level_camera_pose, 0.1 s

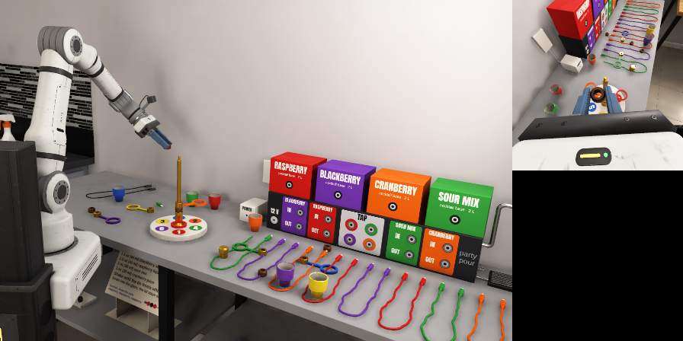R -307 336 1571, 75 66 -7, -10 0 -100, 27. Base. Camera 1518, 1 26 97, 100 -5 0
R423584643575566493490500400027 B500500500

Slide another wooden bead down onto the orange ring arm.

R424584642575566493490500400000
